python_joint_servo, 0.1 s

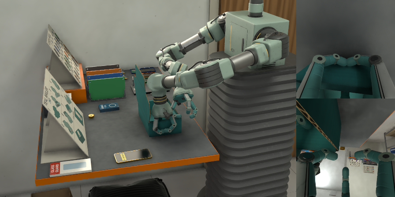R joints 59 21 -83 114 -142 55 111, 409 136 89, 13 76 -63, -86 41 31, 46, tips 0 -29 130, 27 16 133, -27 16 133. L joints 84 20 -108 85 -120 92 67, 504 116 13, -8 10 -99, 87 48 -2, 6, tips 0 9 127, 6 -1 127, -14 -10 132. Torso joints 421. Base. Camera 993 1624 887, -24 -88 -40, -96 28 -3
right.servo_j([1.036, 0.367, -1.448, 1.988, -2.485, 0.962, 1.945])
right.gripper.move(0.046)
right.move_thumb(0.000, -0.029, 0.130)
right.move_index(0.027, 0.016, 0.133)
right.move_middle(-0.027, 0.016, 0.133)
left.servo_j([1.465, 0.357, -1.888, 1.485, -2.087, 1.598, 1.177])
left.gripper.move(0.006)
left.move_thumb(0.000, 0.009, 0.127)
left.move_index(0.006, -0.001, 0.127)
left.move_middle(-0.014, -0.010, 0.132)
torso.move(0.421)
base.move(0.000, 0.000, 0.000)

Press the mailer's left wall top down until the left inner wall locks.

right.servo_j([1.003, 0.364, -1.461, 1.944, -2.454, 0.927, 1.917])
right.gripper.move(0.048)
right.move_thumb(0.000, -0.032, 0.133)
right.move_index(0.027, 0.016, 0.132)
right.move_middle(-0.027, 0.015, 0.132)
left.servo_j([1.458, 0.355, -1.893, 1.475, -2.089, 1.592, 1.165])
left.gripper.move(0.000)
left.move_thumb(0.000, -0.003, 0.117)
left.move_index(-0.009, 0.006, 0.112)
left.move_middle(0.012, 0.005, 0.109)
